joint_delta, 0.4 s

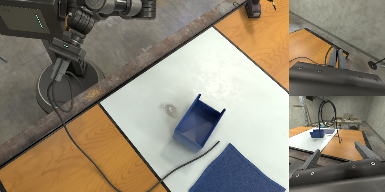R joints 83 37 -53 143 -51 -29 -71, 442 -12 364, 46 87 -17, 88 -42 21, 110. L joints 149 61 -99 118 -65 1 -43, 535 316 525, 87 -30 -40, -33 -95 0, 8. Torso joints 653. Camera 955 630 1312, -44 -1 -90, -11 99 4

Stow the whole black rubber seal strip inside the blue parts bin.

R500500500501500500501500 L459531473497476438488492
